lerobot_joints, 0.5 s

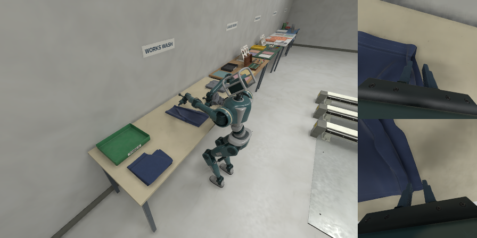R joints 112 28 -122 116 -80 63 -105, 380 -101 61, -1 0 -100, 8 -100 0, 27. L joints 91 -7 -120 34 -95 49 -123, 723 26 60, 60 5 -80, 8 -100 0, 27. Torso joints 333. Base. Camera -383 1203 1110, 54 -56 -62, -73 -68 -2
{"right_j1.pos": 111.6, "right_j2.pos": 28.4, "right_j3.pos": -122.1, "right_j4.pos": 115.8, "right_j5.pos": -80.5, "right_j6.pos": 63.5, "right_j7.pos": -105.0, "right_grip.pos": 24, "left_j1.pos": 90.6, "left_j2.pos": -6.6, "left_j3.pos": -120.3, "left_j4.pos": 34.2, "left_j5.pos": -95.2, "left_j6.pos": 49.4, "left_j7.pos": -123.2, "left_grip.pos": 24, "t1.pos": 332.7, "forward.pos": 0.0, "left.pos": 0.0, "turn_left.pos": 0.0}

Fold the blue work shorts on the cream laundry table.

{"right_j1.pos": 110.8, "right_j2.pos": 19.5, "right_j3.pos": -118.1, "right_j4.pos": 108.8, "right_j5.pos": -76.3, "right_j6.pos": 64.6, "right_j7.pos": -103.2, "right_grip.pos": 13, "left_j1.pos": 97.1, "left_j2.pos": 1.8, "left_j3.pos": -116.2, "left_j4.pos": 52.3, "left_j5.pos": -88.2, "left_j6.pos": 60.9, "left_j7.pos": -121.7, "left_grip.pos": 13, "t1.pos": 333.6, "forward.pos": -0.1, "left.pos": 0.1, "turn_left.pos": 0.0}
